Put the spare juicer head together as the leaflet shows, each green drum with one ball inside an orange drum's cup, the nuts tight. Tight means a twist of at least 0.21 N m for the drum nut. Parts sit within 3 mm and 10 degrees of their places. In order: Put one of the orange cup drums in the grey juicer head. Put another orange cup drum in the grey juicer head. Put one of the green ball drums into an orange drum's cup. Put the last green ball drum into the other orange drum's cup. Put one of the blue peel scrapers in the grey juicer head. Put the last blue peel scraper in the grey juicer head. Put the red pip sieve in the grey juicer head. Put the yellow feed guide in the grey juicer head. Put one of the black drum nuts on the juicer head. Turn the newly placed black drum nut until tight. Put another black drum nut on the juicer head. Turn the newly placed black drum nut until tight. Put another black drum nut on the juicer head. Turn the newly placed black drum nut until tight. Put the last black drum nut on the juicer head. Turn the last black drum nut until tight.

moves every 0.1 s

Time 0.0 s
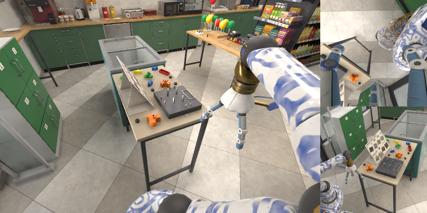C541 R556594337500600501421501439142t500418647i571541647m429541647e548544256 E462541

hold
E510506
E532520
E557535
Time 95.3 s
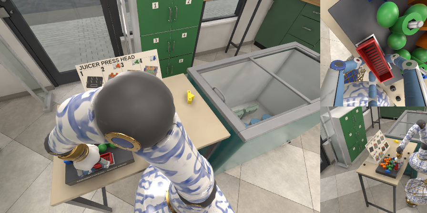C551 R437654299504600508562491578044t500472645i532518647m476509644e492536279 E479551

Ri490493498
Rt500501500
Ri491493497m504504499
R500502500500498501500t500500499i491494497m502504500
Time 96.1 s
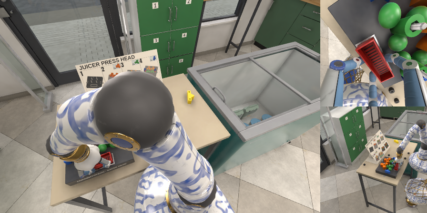C551 R437655299503600509560491580046t500471645i533517647m476511644e492536279 E479551

R502503501t500507498i484490495m510498497
R501502501t500506498m509499497
R499501501t500505498i485491495m507500498
R498501500t500504499i486492496m506501499
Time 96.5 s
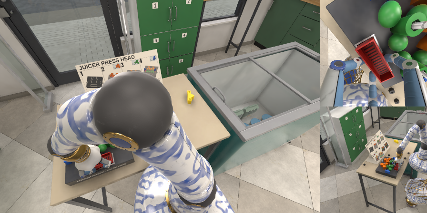C551 R437655299503600509560491580044t500471645i532517646m477510644e492536279 E479551

Rm506502499
R499500499
R499500498i487492496
R500501498t500503499i488492497
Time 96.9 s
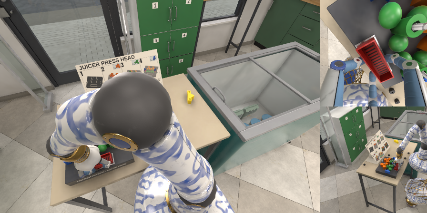C551 R436655299503600509560491580045t500472645i532518647m476510645e491536279 E479551

R501501499
R502500500t500502499i489491497m506502498
Ri489492497m505502499
R501499501
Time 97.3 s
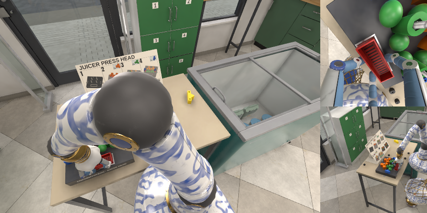C551 R437656299503600509560491580045t500471645i533517647m477510644e492536279 E479551

R500500501m505502499
R500501501t500504499i487492496m507501498
R499502500i487491496
R499503500
R499503500
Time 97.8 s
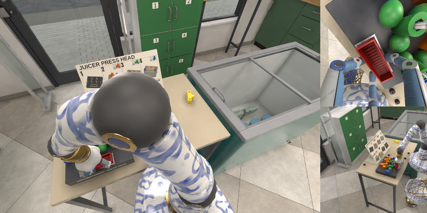C551 R437656299503600509560491580044t500472645i533517647m477510644e491536279 E479551

Rt500503499
R500503501t500502500
hold
Rt500503500i485490496m508501498
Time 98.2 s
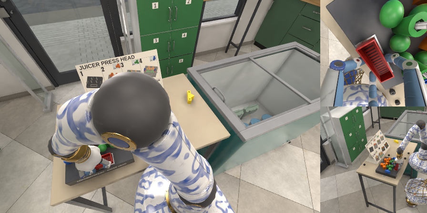C551 R436656299502600508560492580044t500472644i533517647m477511644e491536279 E479551

Ri485490495
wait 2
R500502501t500502500i487491496m507501499
R500501501
R500501501501501500500m506502499
Rt500501500i488491496
